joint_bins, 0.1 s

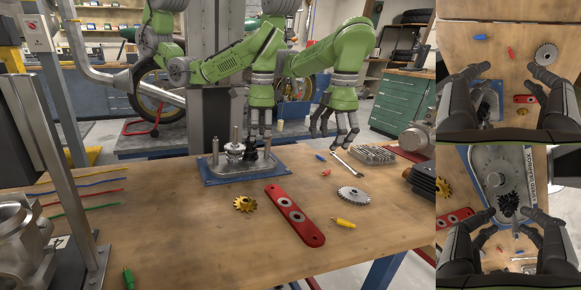R joints -39 -31 76 69 117 152 -9, 356 21 111, 0 0 -100, -96 26 0, 40, tips 19 -28 146, 18 28 147, -18 28 146, -18 -28 147. L joints 0 -31 84 58 122 145 -58, 449 197 116, 0 0 -100, 100 0 0, 62, tips 18 39 147, 18 -38 147, -18 -39 147, -18 39 147. Torso joints 741. Base. Camera 909 -245 363, -87 22 -43, 25 97 0

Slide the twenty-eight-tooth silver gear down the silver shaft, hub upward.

132 127 141 118 122 135 118 82 128 128 128 128 128 128 128 128 128 128 128 128 129 145 116 120 133 122 132 155 128 128 128 128 128 128 128 128 128 128 128 128 128 128 128 128
